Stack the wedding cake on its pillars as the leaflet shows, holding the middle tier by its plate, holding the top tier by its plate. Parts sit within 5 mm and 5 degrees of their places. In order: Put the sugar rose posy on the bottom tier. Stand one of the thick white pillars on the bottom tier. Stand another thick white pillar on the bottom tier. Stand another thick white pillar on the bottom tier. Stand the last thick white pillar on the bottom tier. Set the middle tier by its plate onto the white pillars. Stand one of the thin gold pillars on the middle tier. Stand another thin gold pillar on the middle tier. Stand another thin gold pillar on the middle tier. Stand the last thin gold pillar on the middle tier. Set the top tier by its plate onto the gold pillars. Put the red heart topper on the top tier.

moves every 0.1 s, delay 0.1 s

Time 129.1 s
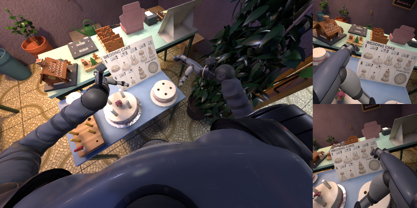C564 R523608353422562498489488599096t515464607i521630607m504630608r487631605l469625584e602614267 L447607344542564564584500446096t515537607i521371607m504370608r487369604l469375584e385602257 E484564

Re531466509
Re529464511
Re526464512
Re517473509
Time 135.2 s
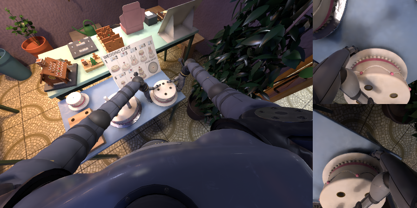C564 R527677379421548462547587513096t515472614i521623613m504622616r487624611l471618591e570605319 L497677366581549532542413526096t514527614i521377613m504378615r487376611l471382591e437609287 E484564

R497489499 L503488501i501504502r500504502e491496502
R497484499i500495503 L503483500i501505503e490495503
R497476498i500494503r500494503 L503475499i500506504m500502501r500506503
R496470497i499493504 L502469499501501499500i500507504r500507503
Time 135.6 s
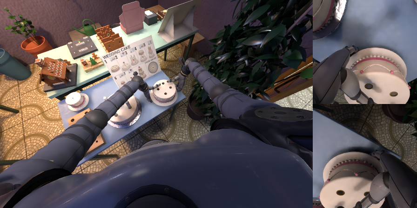C565 R527674377421547462547588512096t515472614i522625612m504623615r487625610l471618591e572605316 L497674365582548532541413526096t514527614i522375612m504376615r488375610l471382591e434608286 E484564

R493466497i499492504r500493503 L499464499i500508505
R490464496500501501500i499491504m500498500r500493504 L495462498i500509505m500503501r500508504
R485463493500502501500r500492504 L490462496500502499500i499509504
R480463490500502500500i499491505m500498501 L486462494500503499500m500502500r500508504
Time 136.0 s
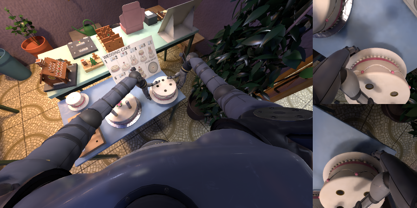C564 R525663377420547462546588512096t515472614i521624613m504623615r487624610l471618591e577605315 L495663364582548532541412525096t514527614i522376613m504378616r488376611l471382591e427607286 E484564

R475463487500503500500i499491505e507498498 L482462493501503499500i499509504
R473465486500503501500i499491505r500492504 L479463492501504499500
R472467485500503501500 L477465492501504499500r499508503e473489498
R471467486500503501500i499490505r501492504 L477466491500504499500i499509504
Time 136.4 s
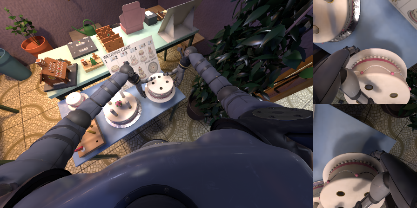C564 R517650373419548466547588510096t515472614i521623613m504622616r487624611l471618591e581605314 L487650361583548528542413524096t514527614i522378613m504379615r488377611l471382591e417605284 E484564

R471468485500503501500m500499500 L477466491500504499500
R471469484500503501500r501492504 L477467491501504499500r500508504
R470470483500503501500 L476468490501504499500i499508505
R468471484500504501500 L475470489500504499500
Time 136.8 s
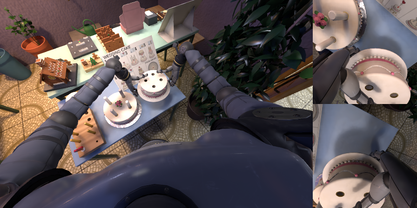C564 R507639367418548470548587508096t515472614i521622614m504621616r488623612l471618591e579606313 L475639358584548524544413521096t514527614i521379614m504379615r487378611l471382591e406601282 E484564

R467473483500504501500r500492503 L474472490500504499500m500500501
R466476482500504501500m500501500 L473475490501505499500i499509504m500499500
R465478482500504501500 L472477489501505498500
R464480481500504501500i499490504 L472479488500505498500i499510505
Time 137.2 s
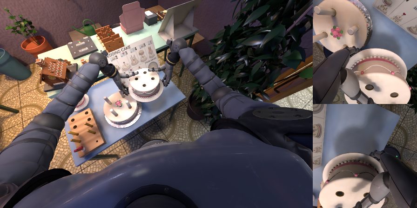C564 R495630361416548475548587505096t515472614i521622614m504621616r488622612l471618591e574607314 L463630353586548519545413519096t514527614i521378614m504378616r487378612l471382591e397597278 E484564

R464482481500504501500 L471482488500505499500
R463484480500504501500 L471484487501505499500
R463487480500504502500 L470487487501505499500
R463489480500504502500 L470489487500505499500i499510504e482489487
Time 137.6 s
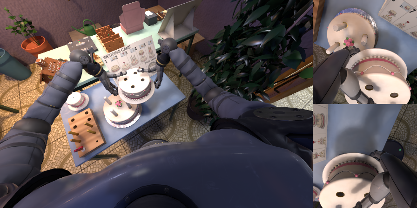C564 R481625355415548480549587502096t515472614i521621614m504622616r487622611l471618591e566609315 L449625348587548513545412516096t514527614i521378614m504378615r487378612l471382591e389594272 E484564

R462492480500504501500 L470491488500505499500
R462493480500505501500r500493504 L470493488500505499500i499510504
R463494480500505501500 L470495487501505499500
R464495480501504502500e478499502 L472495488501504499500
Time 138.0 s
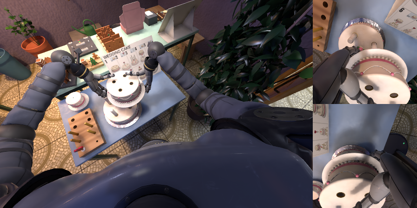C564 R467624347414548485549587499096t515472614i521621614m504622616r487623611l471618591e556612314 L434624343588547507546412513096t514527614i521379614m504378615r487378612l471382591e382590266 E484564

R467496482501504502500e485494506 L476496489500504500500r500507504
R473498486500504501500i499491505e485496504 L481498491500504500500
R479500489i499492505r501491504e485500500 L487501493500503499500i499509505r500508504
R483501491500502502500 L491503494500502499500r500509504
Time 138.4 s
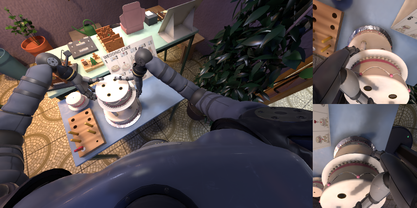C564 R454625341413548491549587496096t515472614i521621614m504622616r487623611l471618591e549611315 L422624339588548503547412510096t514527614i521379614m504378615r487376611l471382591e377588261 E484564

R488503494 L496504496
R492504495 L500504497i500510505
R495501496r500491504 L504501498
Ri498490505 Li500511505r500509504
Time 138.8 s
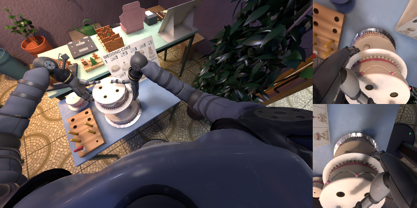C564 R450629339413548492548587495096t515472614i521622614m504622616r488623611l471618591e547613313 L417628337588547501547412510096t514527614i521378614m504378615r487377612l471382591e377588258 E484564

hold
R497494499500500501500 Li499511505
Ri499489505
Ri499489504 L506495499
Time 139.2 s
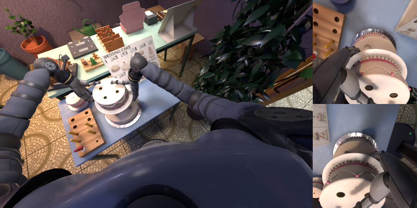C564 R450629339413548492548587495096t515472614i521622614m504622616r487623612l471618591e547613313 L417629337588547501547412510096t514527614i521379614m504378615r487377612l471382591e377589258 E484564

R496495498r501490504 L506497499501501499500r501509503
R496497498500500501500 L506500499
R497499498 L506501499
R497500498 L506500499
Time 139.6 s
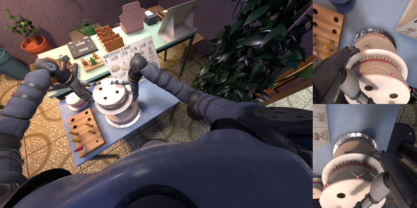C564 R450630339413548492549587495096t515472614i521620614m504622616r487622612l471618591e546613313 L417630337588547501547412509096t514527614i521379614m504378615r488378611l471382591e377589258 E484564

R497500498i500492504r501492503 L506500500r500508504
R497500498 L506501500
R497502499 L506503499500500499500
R497504499i499492504r501492504 L506505499
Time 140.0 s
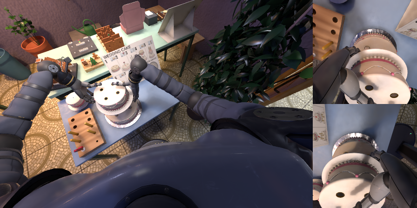C564 R450633338413548492549587495096t515472614i521621614m504622616r488622612l471618591e547614312 L417632337588547501547412509096t514527614i521379614m504378615r488378612l471382591e377590258 E484564

R497505498 L506506499
R497504498r501492504 L506505499i499509505
R497500499r501492504 Lr500507503
R496499499
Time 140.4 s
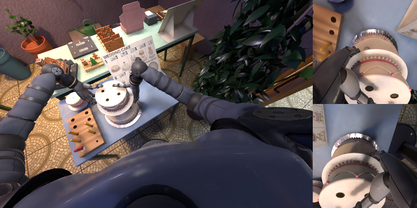C564 R450636339413548492549587496096t515472614i521620615m504622616r488621612l471618591e547615311 L417636337588547501547412509096t514527614i521381615m504378615r488380613l471382591e378591258 E484564

Ri499494503r500495502 L505499500i499507503r500504502
Ri499495503r500496502 Li499506503r500503502
R497497499r500497502 Li499506502r500502502
R501497499i499496502 L503498499i499505502r500501501
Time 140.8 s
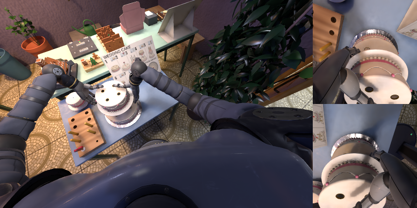C564 R450637339413549492549587496096t515472614i521619615m504622616r488619613l471618591e547615311 L417637337588548501547412509096t514527614i521382616m504378615r487381613l471382591e378591258 E484564

R510498500r500498501 L498498499i499504502
R518498501 L493498499r500501500
R524495501i500499501r499500500 L489499499i500502501
R526489501i501504498r499504498e522497502 L487499499i500500499r500497498
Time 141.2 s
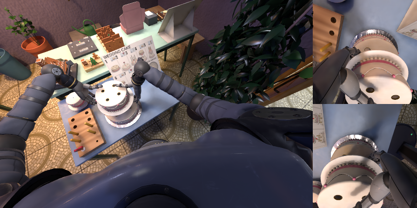C564 R453636339412547492548588496096t515472614i520616617m504622616r488618614l471618591e551615310 L416637337589546501546412509096t514527614i520384617m504378615r487382614l471382591e378591258 E484564

R526476501i501505497 L486499499i501496498r500496498
R529467503r500503498 L486497499i501495498
R535465505i500502499 L487494500i501496498
R542470507 L488489500t501502499i500498499
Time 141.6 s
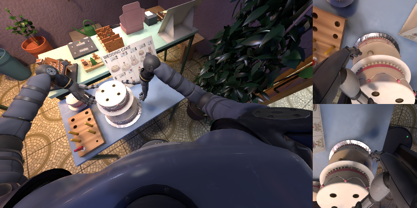C564 R465627340412547492548588495096t515472614i521620615m504622616r487622612l471618591e560614312 L410636337589546501546412509096t514526614i521381616m504378615r487378612l471382591e377590257 E484564

R548482511 L488484499
R551492514 L486480499
R552497515 L484477499
R552499515 L484477499
